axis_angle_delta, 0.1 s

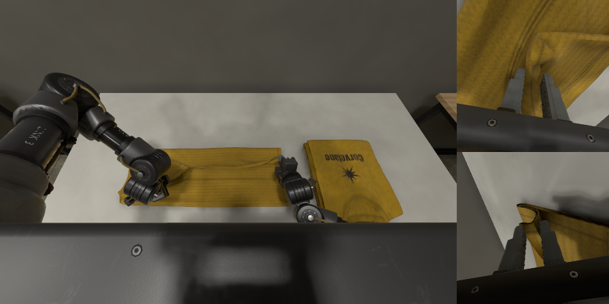R 462 -225 36, 82 0 -57, -57 0 -82, 20. L 366 259 43, 43 9 -90, 82 38 43, 22. Base. Head 0 60. Camera 117 0 712, 50 0 -87, 0 -100 0

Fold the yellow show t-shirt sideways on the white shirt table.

right position: 0.0 0.0 0.0
left position: 0.0 0.0 0.0
base: 0.0 0.0 0.0
